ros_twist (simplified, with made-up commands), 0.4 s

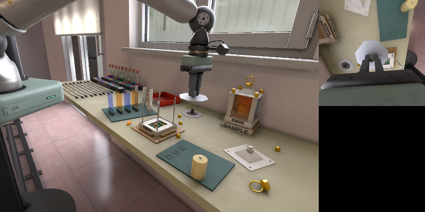R 687 183 908, 1 0 -100, -54 -84 0, 14. Base. Camera 715 -400 1052, -23 91 -33, 96 26 5

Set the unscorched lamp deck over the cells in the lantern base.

twist: {linear: {x: -0.207, y: 0.004, z: 0.061}, angular: {x: 0.00, y: 0.00, z: 0.01}}
gripper: {position: 0.010}
cmd_vel: {linear: {x: 0.000, y: 0.000}, angular: {z: 0.000}}
